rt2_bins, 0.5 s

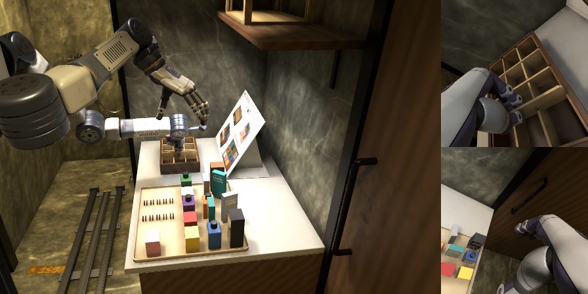R 587 91 447, 0 0 -100, 100 0 0, 96, tips 15 -12 123, 21 106 124, 4 106 125, -13 107 122, -28 104 102. L 470 575 72, -6 8 -100, 30 -95 -9, 0, tips 15 -39 124, 24 -52 126, 6 -53 126, -10 -43 57, -22 -42 51. Base. Camera 743 -685 772, -6 88 -47, 100 8 1

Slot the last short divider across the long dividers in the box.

0 128 128 128 128 128 128 0 128 128 128 128 128 128 128 128 128 128 128 128 128 128 128 128 128 119 128 128 128 255 128 128 128 128 128 128 128 128 128 128 128 128 128 128 128 128 128 128
